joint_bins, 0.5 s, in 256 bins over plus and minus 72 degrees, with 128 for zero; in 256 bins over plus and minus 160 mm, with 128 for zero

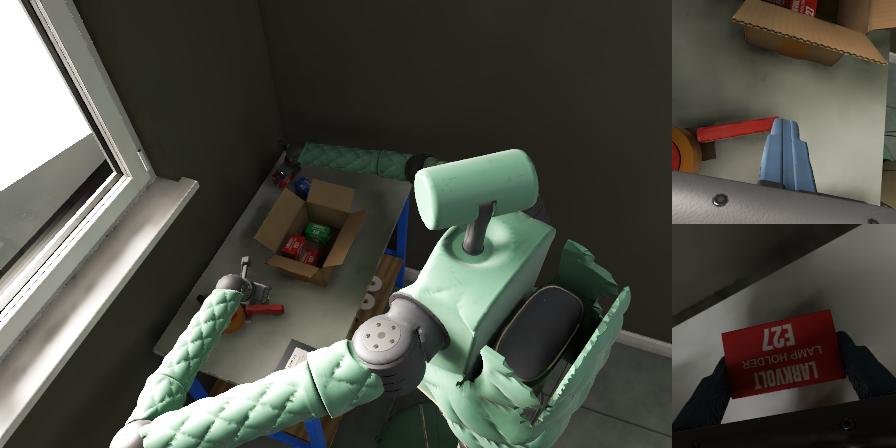R joints 54 27 -56 55 45 -54 20, 1071 -303 57, 50 4 -87, 8 -100 0, 83. L joints 73 61 -99 121 82 -41 -13, 636 172 195, 13 -56 -82, -94 -33 8, 0. Torso joints 907. Base. Camera -194 612 1597, 46 -43 -77, -74 -67 -7

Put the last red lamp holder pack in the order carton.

128 131 126 133 128 127 131 185 128 128 128 128 128 128 127 0 129 128 128 128
